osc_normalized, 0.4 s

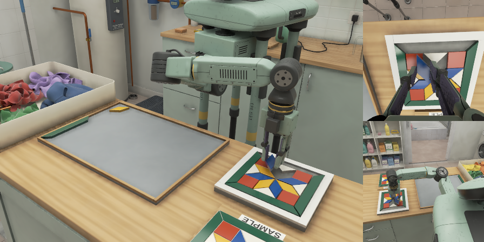R 458 440 62, 0 0 -100, -13 99 0, 30. Base. Camera 1187 822 576, -62 -64 -46, -72 69 1

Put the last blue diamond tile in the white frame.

[-0.007, 0.082, -0.035, 0.001, -0.009, 0.048, 0.55, 0.000, 0.000, 0.000]
